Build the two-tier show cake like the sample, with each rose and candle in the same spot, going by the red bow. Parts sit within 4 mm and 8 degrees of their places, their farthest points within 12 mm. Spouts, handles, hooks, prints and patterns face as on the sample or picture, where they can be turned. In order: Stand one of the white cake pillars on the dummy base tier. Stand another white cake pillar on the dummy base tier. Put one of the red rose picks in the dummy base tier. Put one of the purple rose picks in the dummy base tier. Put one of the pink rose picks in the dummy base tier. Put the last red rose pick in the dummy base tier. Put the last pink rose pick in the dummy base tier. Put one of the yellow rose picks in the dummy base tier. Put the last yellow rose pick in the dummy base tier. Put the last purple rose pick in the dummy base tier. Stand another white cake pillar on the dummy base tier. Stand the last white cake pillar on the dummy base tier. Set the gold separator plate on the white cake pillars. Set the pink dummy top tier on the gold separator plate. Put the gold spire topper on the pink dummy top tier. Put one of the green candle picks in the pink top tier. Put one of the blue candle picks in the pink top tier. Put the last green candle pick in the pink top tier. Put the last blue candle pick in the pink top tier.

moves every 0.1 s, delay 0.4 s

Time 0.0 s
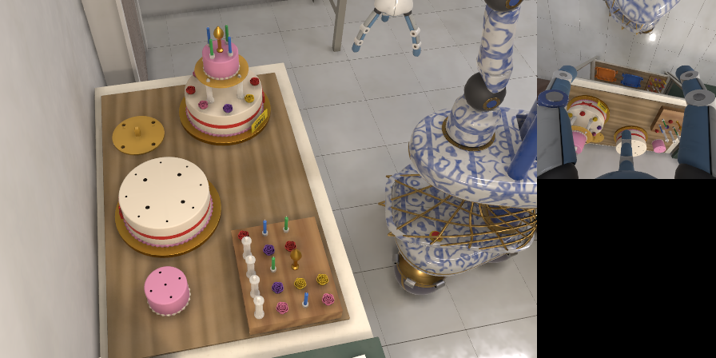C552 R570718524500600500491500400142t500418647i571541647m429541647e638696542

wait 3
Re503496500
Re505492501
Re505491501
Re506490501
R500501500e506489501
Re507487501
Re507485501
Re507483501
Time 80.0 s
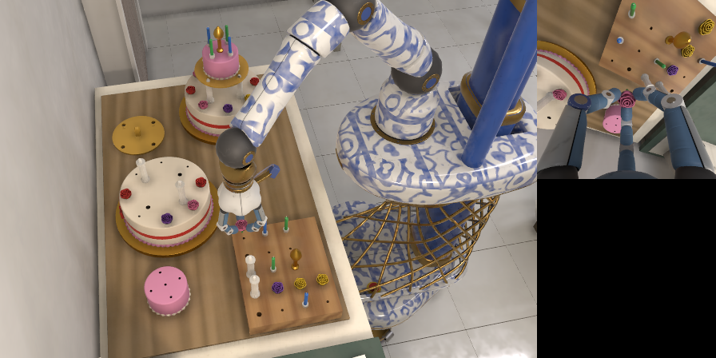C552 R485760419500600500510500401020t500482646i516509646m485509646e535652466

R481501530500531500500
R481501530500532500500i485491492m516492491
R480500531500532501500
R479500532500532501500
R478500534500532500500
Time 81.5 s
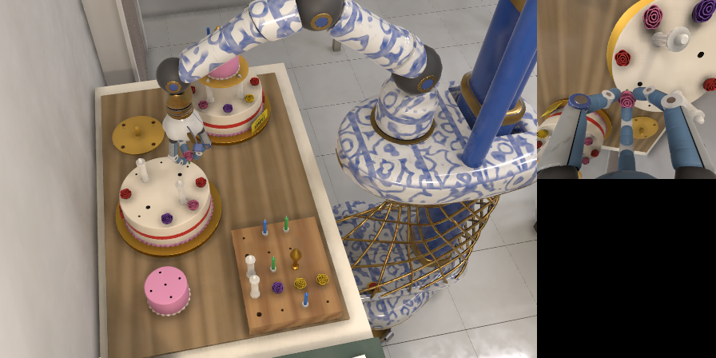C552 R451762469500600500400500504020t500482646i517509646m485509646e521661477

hold
hold
hold
hold
R501504500
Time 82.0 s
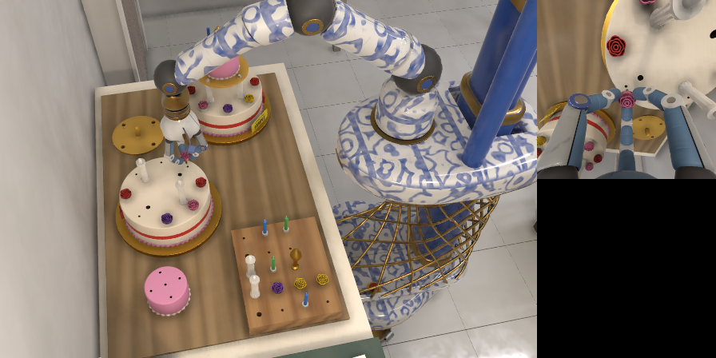C552 R448768473500600500401500512020t500482646i517509646m485509646e519664478

R502507500
R501508500
R500508500
R500510500
R500512500
R500513500
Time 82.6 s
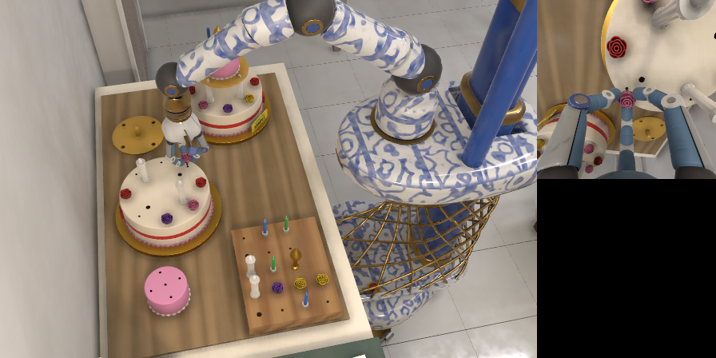C552 R449770473500600500401500512020t500482646i517509646m485509646e519664477

R500512500
R500508500i484492492
hold
hold
R500501499500500499500t500506497i492496496m508495496
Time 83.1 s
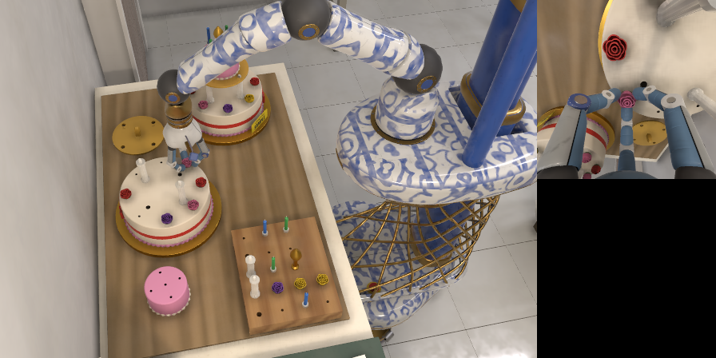C552 R449774473500600500401500512020t500482646i517509646m485509646e517666477

R500499499t500499500i500499500m501500500
Ri501500500m499500500
R501499500t500499500i501501500m499501500
Rt500498500i501501500m499501500
Rt500497500i502501500m498501500
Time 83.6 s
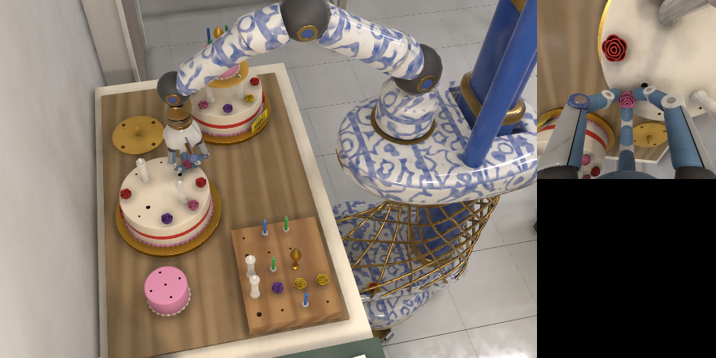C552 R449776473500600500401500512021t500482646i517509646m485510646e516667477

Rt500495500i504502500m495502500
Rt500496500
R500494500t500497500
R500485499500499500500
R507478492500492501500
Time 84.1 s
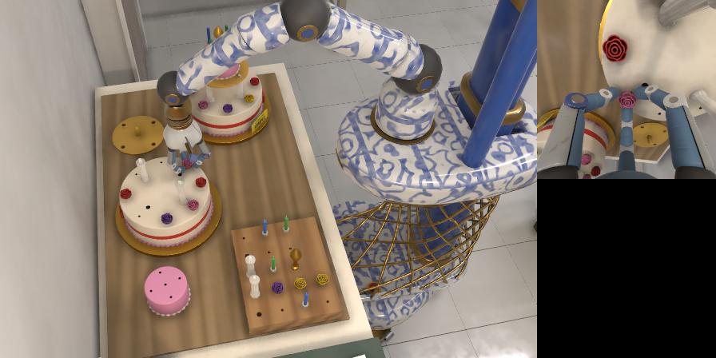C552 R449775473501600500401500512028t500478646i519511646m482511646e516667477

R518476481499483501500
R527480471499476500500
R530487466499472500500
R531493464498470500500
R531496466498469500500
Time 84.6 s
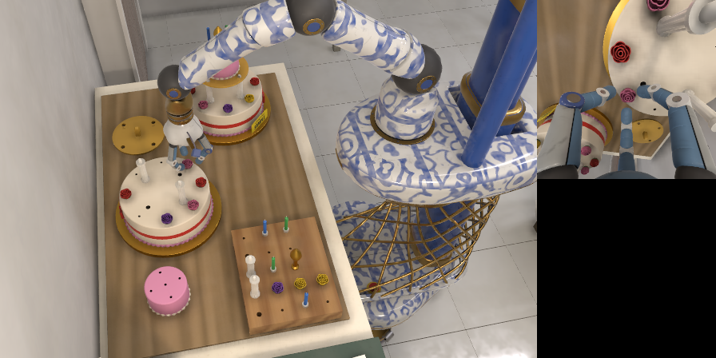C552 R451769471500600500400500504035t500475646i522513646m478513647e519664477

R529498468498470500500
R528499469499470499500
R528499470499470499500
R527498470498470499500
R526498470498470499500
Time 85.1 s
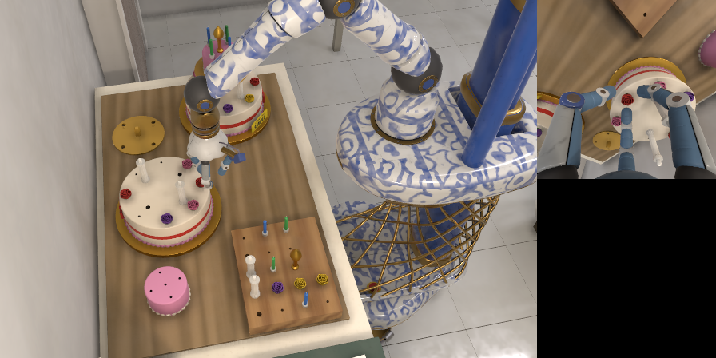C552 R466763455499600497410498457035t500474646i522513646m478513647e530653476

R526499470498470499500
R526499471499470499500e506498492
R526499471499470498500
R526498470499470498500
R527498470499470498500
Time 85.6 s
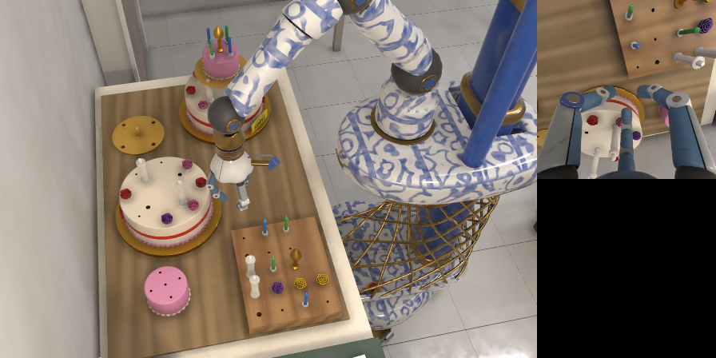C552 R483763436503600495452497412035t500474646i523513646m478513647e535649474

R529499468499470498500
R529499467499470498500
R530499465499470498500
R532501464499471498500
R530503466500475499500
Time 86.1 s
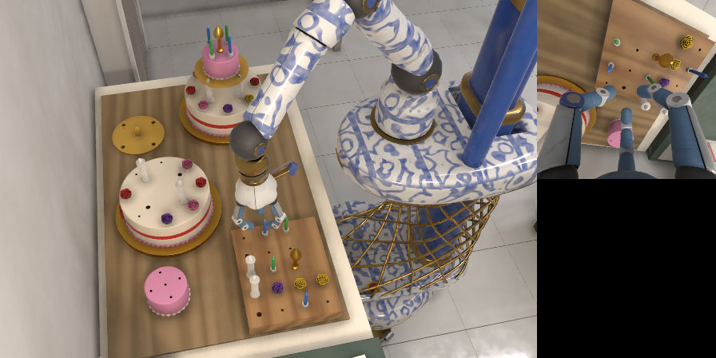C552 R496762422508600496501496400035t500474646i523513646m478513647e537649470

R525505471500480499500
R518507480500487499500
R510509488499494499500
R505509495499498500500
R502507498
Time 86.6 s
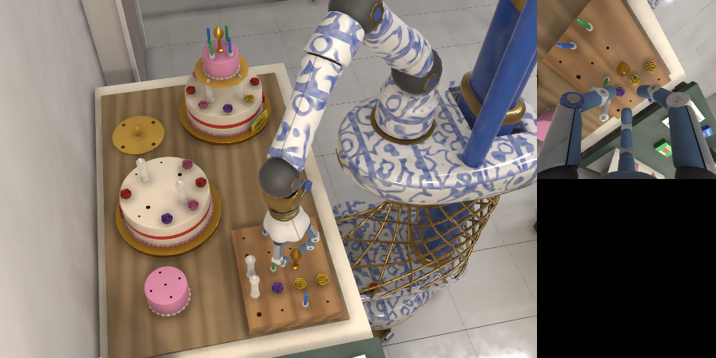C552 R514763402512599502556495417035t500474646i523513646m478513647e538652462

R500504500500500500500
hold
hold
hold
hold
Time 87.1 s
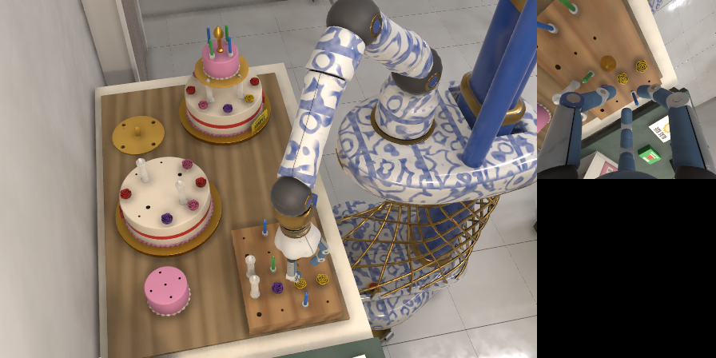C552 R519767398512599502563494423035t500474646i523513646m478513647e537656457

R501507501
R501516501
R501526501
R501533500
R500535500
R499533500
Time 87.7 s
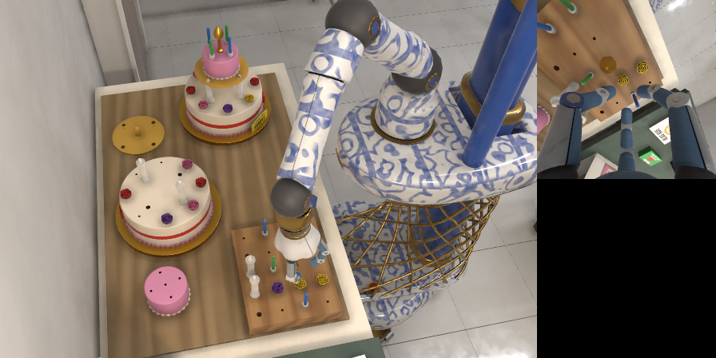C552 R519769398512599502563494423035t500474646i523513646m478513647e537656457

R500524500
R500515500
R500507501
hold
hold
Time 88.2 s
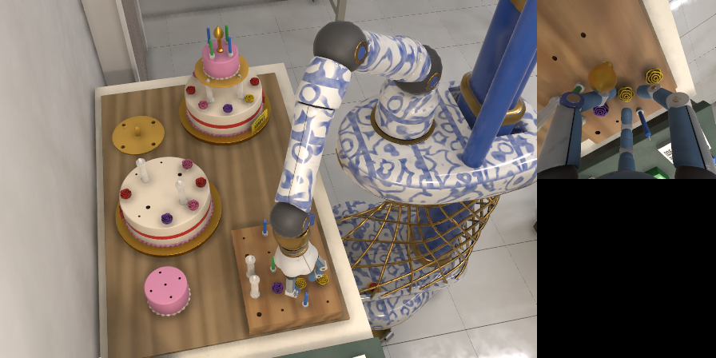C552 R519787398513599503563494423035t500474646i523513646m478513647e532665451

hold
Rt500504500i496498500m504497500
hold
Rt500504500i496498500m504497500
Rt500504500i496498500m504498500
Rt500504500i496498500m504498500
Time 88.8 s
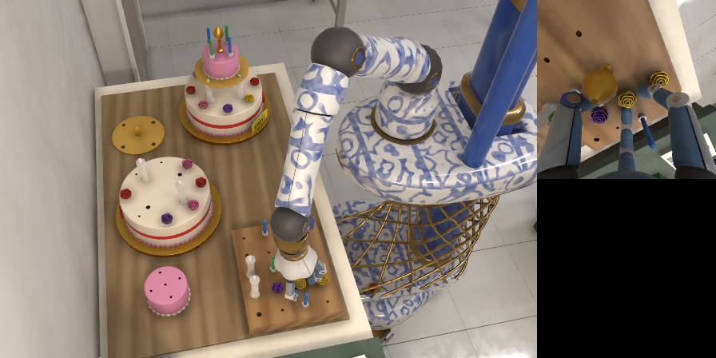C552 R519789398512599503563494423035t500475646i522513646m478513647e531667450

Rt500504500i498499500m502499500
Rt500503498i494497497m506497497
Rt500508496i488493493m512493493
Rt500512494i483490490m517490490
Ri484491491m516491491
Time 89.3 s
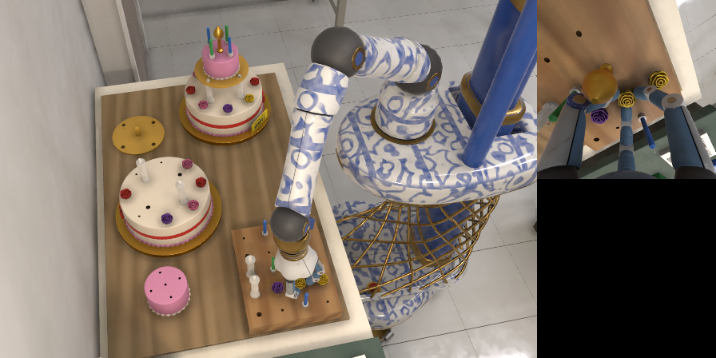C552 R519789398512599503563494423024t500480647i518510647m483510647e531667450

Rm515491492
Ri485493493
hold
hold
R500490500
R500478500
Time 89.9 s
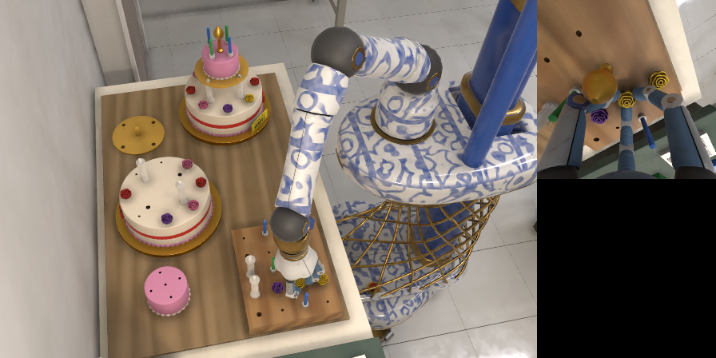C552 R519789398512599502563494423021t500481646i517509646m484509646e531667450

R501463500
R499452501500502500500
R490451505500511500500
R481458508500521500500
R471474511500527499500
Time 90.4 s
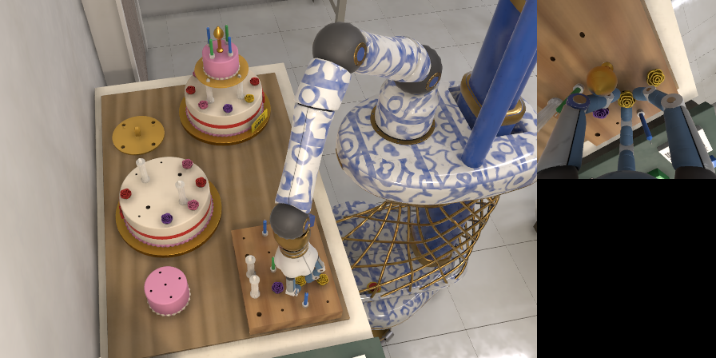C552 R519785398512599502563494423021t500482646i516509646m484509646e532665451

R466488514500530499500
R464496515500531500500
R466498514500531500500
R468500513500531500500
R469500513500531500500
